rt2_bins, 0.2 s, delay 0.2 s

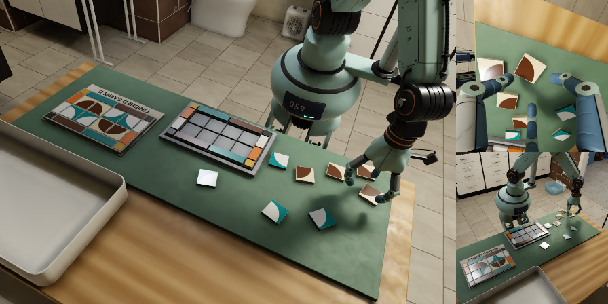R 412 242 911, 1 -1 -100, 97 -24 1, 68, tips 0 -42 146, 36 21 147, -36 21 147. Base. Camera 1034 91 1516, -65 -23 -72, -42 90 9

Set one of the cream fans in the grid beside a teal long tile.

0 127 131 125 127 128 126 132 128 128 128 128 128 128 128 128 128 128 128 128
